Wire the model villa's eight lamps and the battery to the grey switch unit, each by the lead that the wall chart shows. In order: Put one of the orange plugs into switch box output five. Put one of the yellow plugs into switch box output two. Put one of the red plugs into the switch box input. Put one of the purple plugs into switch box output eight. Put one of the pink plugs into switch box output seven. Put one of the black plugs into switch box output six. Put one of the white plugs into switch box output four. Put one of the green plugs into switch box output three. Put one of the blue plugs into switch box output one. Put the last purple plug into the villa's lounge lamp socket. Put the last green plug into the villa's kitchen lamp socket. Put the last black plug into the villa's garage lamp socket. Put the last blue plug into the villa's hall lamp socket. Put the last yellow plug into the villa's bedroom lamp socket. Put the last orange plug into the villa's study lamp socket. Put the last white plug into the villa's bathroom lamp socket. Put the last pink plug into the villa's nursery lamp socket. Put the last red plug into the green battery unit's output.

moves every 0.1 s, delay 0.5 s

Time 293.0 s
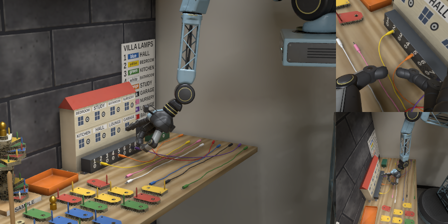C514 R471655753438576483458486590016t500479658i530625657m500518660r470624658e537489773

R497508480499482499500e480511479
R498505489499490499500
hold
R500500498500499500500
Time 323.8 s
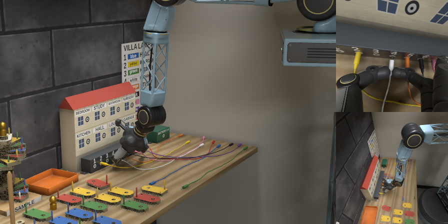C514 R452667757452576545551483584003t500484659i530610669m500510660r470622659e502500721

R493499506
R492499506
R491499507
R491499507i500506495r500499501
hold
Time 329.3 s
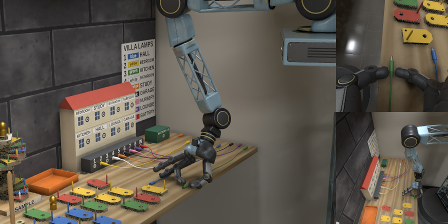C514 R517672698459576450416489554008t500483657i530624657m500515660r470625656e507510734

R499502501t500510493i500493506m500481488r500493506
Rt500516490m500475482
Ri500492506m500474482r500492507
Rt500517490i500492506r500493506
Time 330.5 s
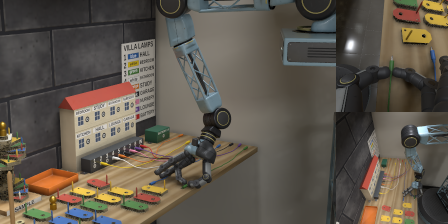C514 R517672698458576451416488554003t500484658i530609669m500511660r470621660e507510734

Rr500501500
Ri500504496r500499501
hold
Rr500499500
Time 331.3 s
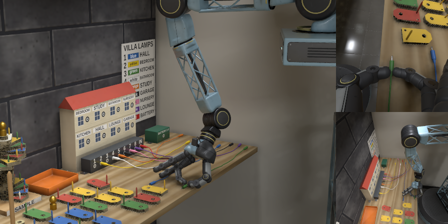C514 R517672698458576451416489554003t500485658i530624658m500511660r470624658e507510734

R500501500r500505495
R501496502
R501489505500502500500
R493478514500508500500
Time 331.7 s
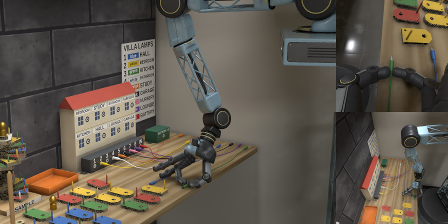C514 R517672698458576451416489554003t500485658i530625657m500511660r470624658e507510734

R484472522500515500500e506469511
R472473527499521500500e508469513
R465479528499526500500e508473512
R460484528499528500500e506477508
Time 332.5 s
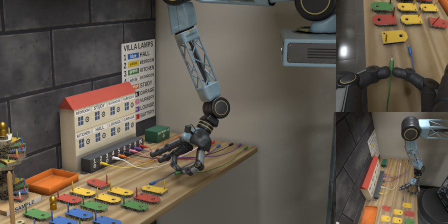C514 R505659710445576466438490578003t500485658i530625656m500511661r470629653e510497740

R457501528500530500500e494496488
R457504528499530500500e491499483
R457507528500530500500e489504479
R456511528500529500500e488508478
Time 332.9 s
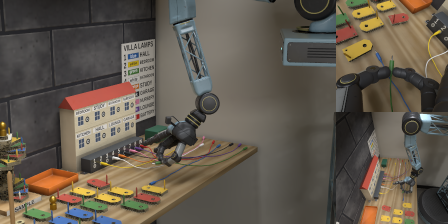C514 R490657721437576486469492595003t500485658i530625656m500511661r470629653e512491741

R457514527500529500500
R457516526500526500500
R461518523500522500500
R470515518501515500500
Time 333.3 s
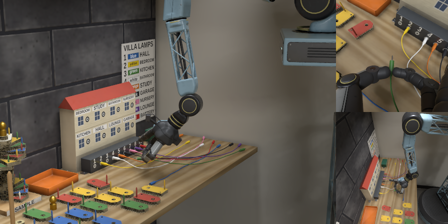C514 R472658733436576511510494599003t500485658i530625656m500511660r470629653e510490737

R480511512
R491506506501502499500
R496502503
hold
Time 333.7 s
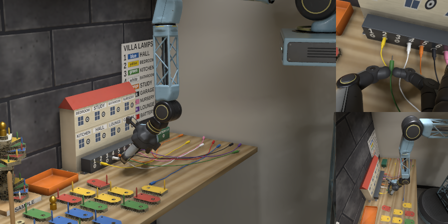C514 R456664744444577532544495590003t500485658i530625656m500511660r470629653e506496729

hold
hold
R496501502
R492501504
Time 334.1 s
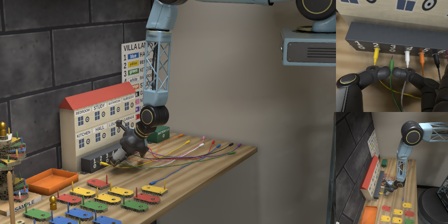C514 R450667747447577536549494587003t500485658i530625656m500511660r470629653e504499726

R491501505
R494500504
R495500503
R496499503
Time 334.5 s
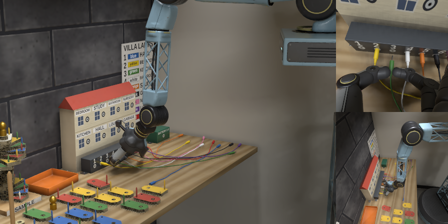C514 R450667747447577536549494587003t500485658i530625656m500511660r470629653e504500726

R497500502
hold
hold
hold
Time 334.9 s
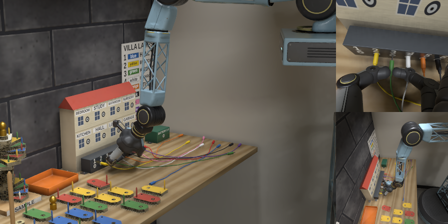C514 R447667749447577536549494587003t500485658i530625656m500511660r470629653e504500726

R496500503
R494500505
R492500506
R492501506
R491500506
R490500507
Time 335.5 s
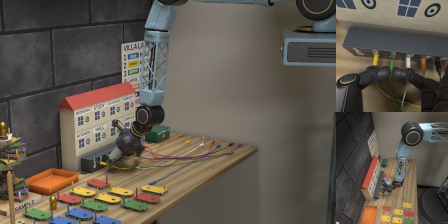C514 R447667749447577536549494587003t500485658i530626656m500511660r470629653e504500726

hold
Ri500503497r500496504
Ri500505494
Rr500496504
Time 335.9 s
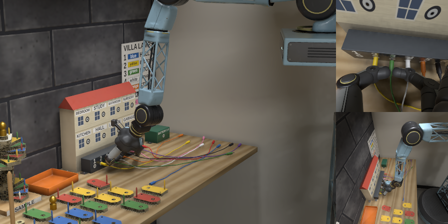C514 R445667750447577535549494587003t500485658i530626656m500511660r470629653e504500727

Ri500505495
hold
R495501504t500500499i500498502m500502500
R499501502t500496500i500495504m500507500r500498501
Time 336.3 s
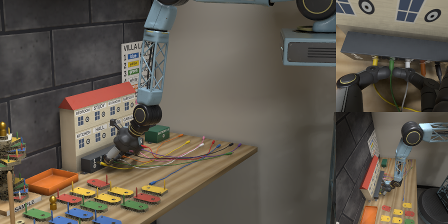C514 R444667751447577535549494587003t500485658i530627655m500511660r470628654e504500727

R501501500t500493500m500510499
R502501499t500492501i500501499m500510500r500498501
R502500497t500493500i500502498m500504500
R505495495m500500501
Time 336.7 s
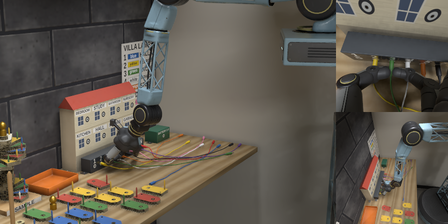C514 R444667751447577535549494587003t500485658i530630651m500511660r470626656e504500727

R511488492500498500500i500501499m500498500e501487500
R521478486500493500500t500501500e505475506
R529473481500487500500t500502501r500501500e509469513
R534477478500478500500t500503500i500502498
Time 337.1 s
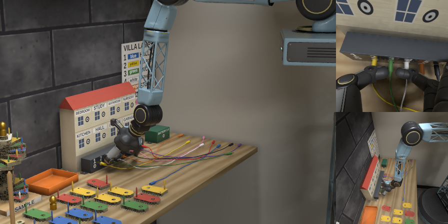C514 R445667751447576536549493587018t500479658i530625657m500520660r470624657e504500726

R535485477501471500500
R534491477501467500500
R532494476500466500500t500501500
R531496477500466500500e518497531
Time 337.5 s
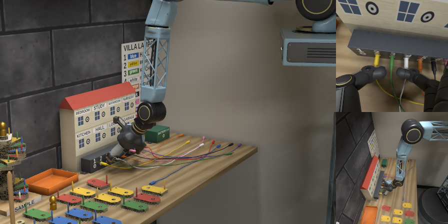C514 R451661746445577533544493590019t500476658i530624658m500519660r470624657e506491728

R532499477500466500500e516500527
R532502476500466500500e514503524
R532505476500466500500e513506523
R532509477499466500500e509510517
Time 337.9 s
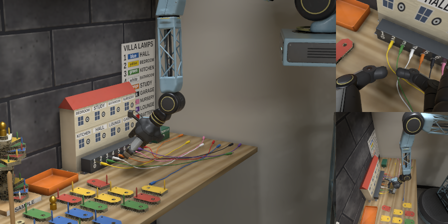C514 R464655737437576511507491599016t500479658i530623658m500519660r470625657e512486740

R530512477499467501500e506512513
R528513478500469501500
R525513481500473500500
R518510486500480500500
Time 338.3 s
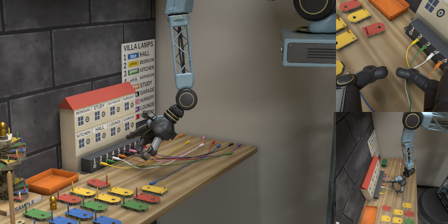C514 R476654727438577483462490592016t500479658i530623658m500519660r470625657e517486748

R511507492500487500500
hold
R502502499
hold
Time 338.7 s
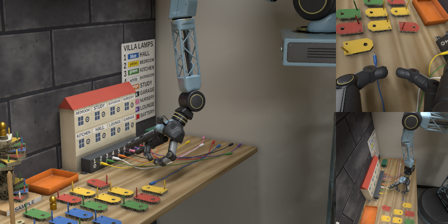C514 R488659717450576459427488567016t500479658i530623658m500519660r470625657e517491750

hold
R498503497
R496506494
R493511488
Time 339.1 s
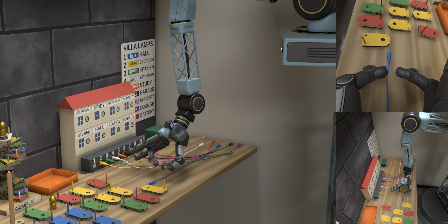C514 R492661714457576451417488555016t500479658i530623658m500519660r470625657e517493750

R490515486500501500500
R489519485
R490520486500501500500
R493516490
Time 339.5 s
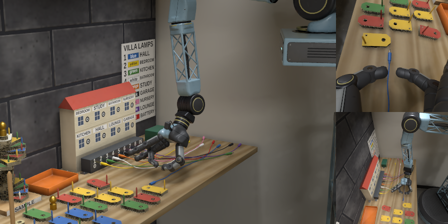C514 R492662713457576451417489555016t500479658i530623658m500519660r470625657e516494749

R497512495
R499506499
hold
hold
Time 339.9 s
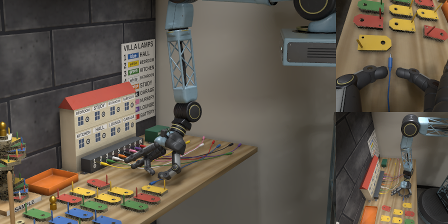C514 R488669707457576451418489556016t500479658i530623658m500519660r470625657e514501746

Rt500502501i500502498m500497500
Rt500504501m500495500
hold
Rt500504500i500502498m500495500
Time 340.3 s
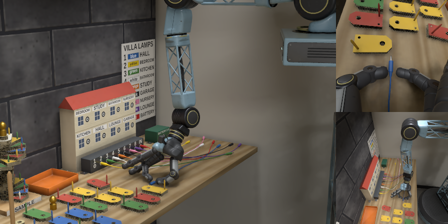C514 R487672706457576452418489556016t500480657i530623658m500519660r470625657e513504745

Rt500503500m500495500
Rt500503500m500495500
Rt500503500m500495500
Rt500501499i500502498m500495497
Rt500508495i500499501m500485490r500497503
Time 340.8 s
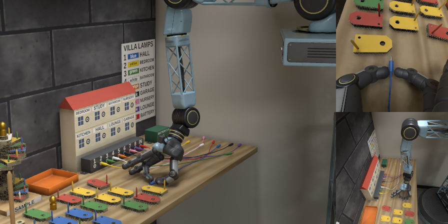C514 R487672705457576452418489556007t500483657i530622659m500514660r470625657e513504745

Rt500514491i500496504m500477483r500493506
Rt500516490i500493506m500475481r500491507
Rt500517490i500491507m500473481r500492507
Rt500518489i500492506r500492506
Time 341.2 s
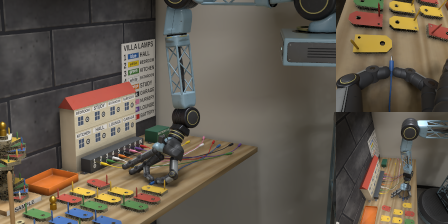C514 R487672706457576452418489556003t500484658i530622660m500511661r470625657e513504745

Ri500493505r500492506
hold
Ri500506495m500473480r500506495
Ri500509493r500509492
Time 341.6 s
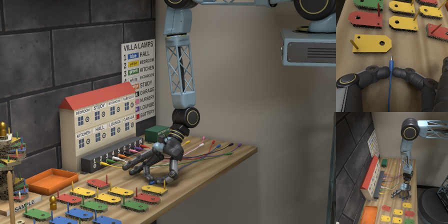C514 R487672706456576452418488556003t500484658i530615665m500511660r470621660e513504745

Ri500510492r500511490
Ri500512490
Rr500500499
Ri500507494r500497503
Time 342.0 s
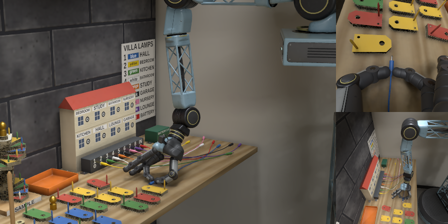C514 R487672706456576452418487556003t500485658i530610669m500511661r470620661e513504745

hold
hold
hold
hold
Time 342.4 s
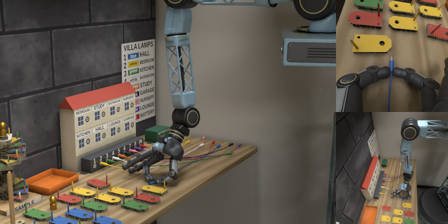C514 R487672706456576452418488556003t500485658i530623658m500511661r470629653e513504745

R502495502
R502487505500502500500
R495476510500510500500
R487470514500518500500
R478472515501525501500e500475495
R473479514501529501500e495482487
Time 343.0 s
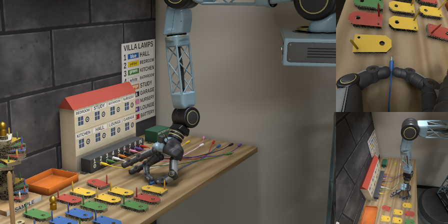C514 R487672706457576452418489556003t500485658i530627655m500511661r470625656e513503745

R469486512501532501500e490488480
R469490513501533501500e487492475
R468494513502532501500
R468498512502532500500
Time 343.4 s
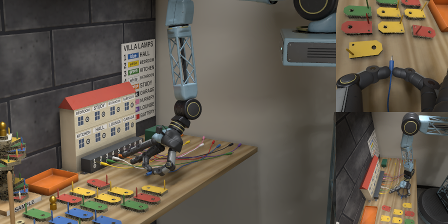C514 R482661711447576463432488572003t500485658i530626655m500511661r470626656e515493747

R467502511503532500500
R467504511503532500500
R469507511503531500500
R470510511502530500500
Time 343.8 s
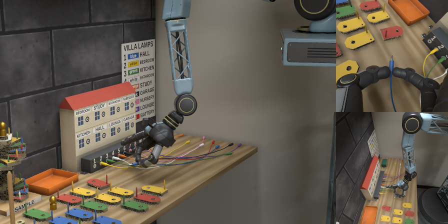C514 R470657717436576489469487594003t500485658i530626655m500511661r470626656e511489738

R470513511502529500500
R468516512502527499500
R468518512502524499500
R473516510502516500500
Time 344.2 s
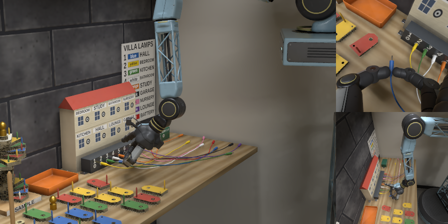C514 R457658723438576519511485598003t500485658i530626655m500511661r470626656e504491724

R482512508
R491505506501502500500
R497502502
hold
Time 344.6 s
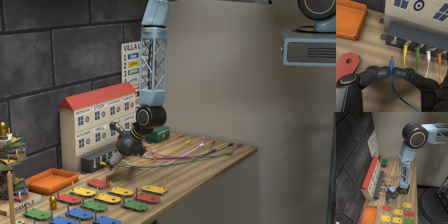C514 R445664728449576541546484587003t500485658i530626655m500511661r470626656e499498710

hold
hold
hold
hold
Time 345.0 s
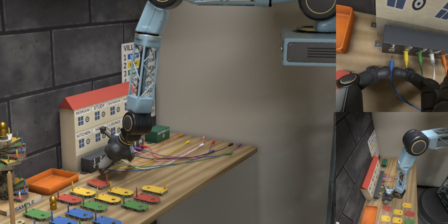C514 R440667731452576545552483584003t500485658i530626655m500511661r470626656e498502707

R495499502
R491499504
R491499505
R494500504
R495499503
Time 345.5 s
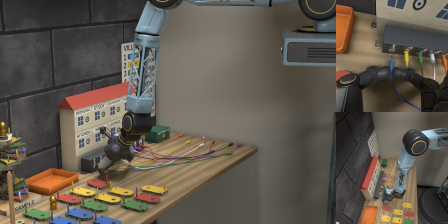C514 R440667730452575545552483584003t500485658i530626655m500511661r470626656e498502707

R496499503
hold
hold
hold
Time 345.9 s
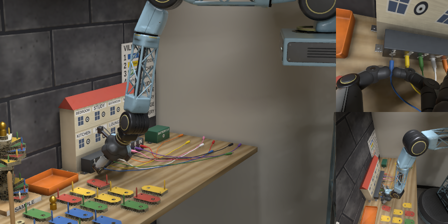C514 R437667732452575545552483584003t500485658i530626655m500511661r470626656e498503707

R497499504
R495499505
R493499507
R493500506
R492499507
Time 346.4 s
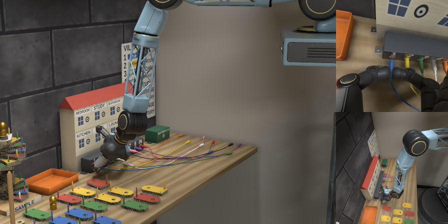C514 R436667732452576545552483584003t500485658i530626655m500511661r470626656e498503707

R491499507
hold
hold
hold
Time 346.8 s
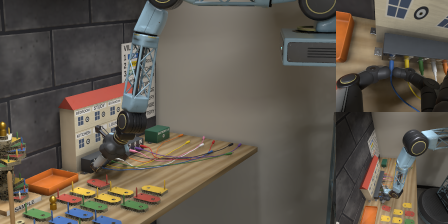C514 R435667733452576545552483584003t500485658i530626655m500511661r470626656e498503707

hold
R499500502t500509495m500485491e499501496
R501500500t500500501m500499500
R502500500t500499500m500501500
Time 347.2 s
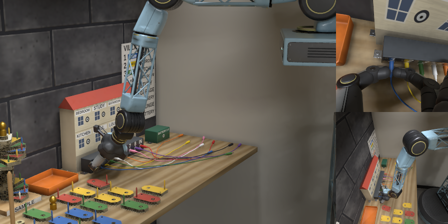C514 R434667734452576545552483584003t500485658i530626655m500511660r470626656e498503707

R502499500
R505494498t500499499m500502500
R511487495500501500500t500498499m500502500
R525479497500504500500t500495499m500505500
R540476503500507500500i500499501m500507500
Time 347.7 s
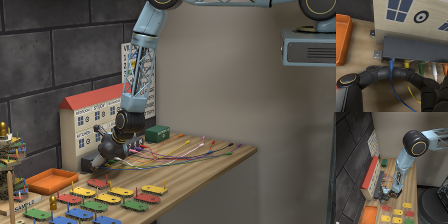C514 R434667734452575545552483584003t500484659i530626655m500511661r470626656e498503706

R551480516500512500500t500497500r500499500
R557487527499516500500
R559493534499519500500i500499501
R559495535500519500500m500500499r500504496
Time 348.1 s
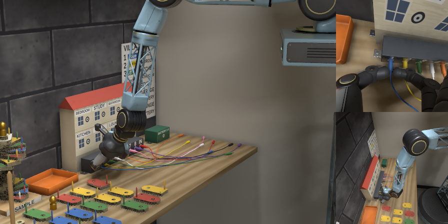C514 R437664733452575545552483583006t500483658i530626655m500512661r470626656e499498707

R559496535500520500500r500505496
R559497535500520500500
R558497535500519500500r500504496
R559498535500519500500r500501499
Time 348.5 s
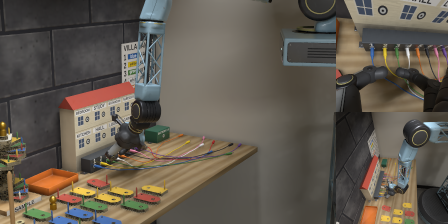C514 R457656741460576552566484573016t500479658i530626656m500519661r470621660e501489714

R558499535500519500500e511498526
R559500535500520500500
R558501535500519500500
R559501535500519500500
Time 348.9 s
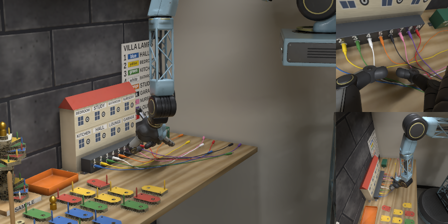C514 R484654756477576561585485551016t500479658i530625657m500518660r470624657e505487725

R558501536500519500500
R558502535500519500500
R557503535500519500500
R558504535500519500500
